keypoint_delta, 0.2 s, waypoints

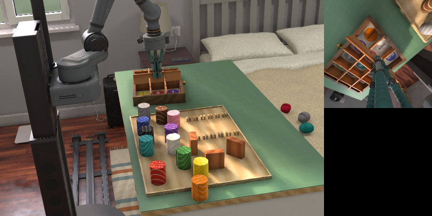R -61 743 1889, 2 100 0, 5 0 -100, 10. Base. Camera 861, -2 44 90, 100 5 0

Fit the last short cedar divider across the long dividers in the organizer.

R498510503501500491501500509
